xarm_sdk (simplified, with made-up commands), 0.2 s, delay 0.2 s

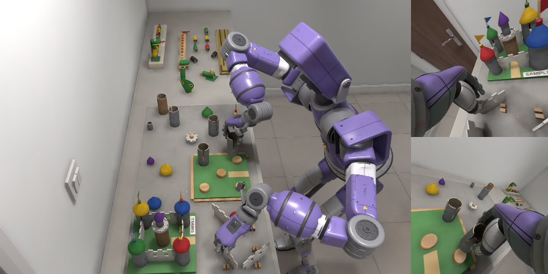R 387 -117 976, 1 0 -100, 50 -87 1, 40, tips 15 19 124, 23 74 126, 7 74 125, -10 42 56. L 535 317 943, 0 0 -100, -92 -39 0, 14, tips 15 -33 124, 23 -62 126, 6 -61 126, -10 -40 66. Base. Camera 715 859 1976, -15 -70 -69, -97 23 -2
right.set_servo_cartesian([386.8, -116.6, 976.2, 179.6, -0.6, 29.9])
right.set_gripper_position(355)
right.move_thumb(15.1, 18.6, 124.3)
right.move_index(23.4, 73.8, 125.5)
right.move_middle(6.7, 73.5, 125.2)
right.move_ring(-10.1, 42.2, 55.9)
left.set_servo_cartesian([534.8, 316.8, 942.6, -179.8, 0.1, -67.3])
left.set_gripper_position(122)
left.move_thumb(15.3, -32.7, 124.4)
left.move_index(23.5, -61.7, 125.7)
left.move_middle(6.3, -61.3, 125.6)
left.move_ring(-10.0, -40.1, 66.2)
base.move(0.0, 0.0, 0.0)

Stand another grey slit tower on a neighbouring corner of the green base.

right.set_servo_cartesian([372.3, -96.4, 960.2, 179.9, -0.2, 29.9])
right.set_gripper_position(227)
right.move_thumb(16.1, 34.0, 121.6)
right.move_index(22.4, 65.2, 124.1)
right.move_middle(6.5, 65.7, 123.1)
right.move_ring(-10.1, 42.2, 55.8)
left.set_servo_cartesian([535.1, 316.3, 942.6, -179.8, 0.1, -67.3])
left.set_gripper_position(125)
left.move_thumb(15.2, -32.4, 124.4)
left.move_index(23.9, -62.0, 125.2)
left.move_middle(6.3, -62.0, 125.5)
left.move_ring(-10.0, -40.1, 66.7)
base.move(-0.2, 0.2, 0.0)
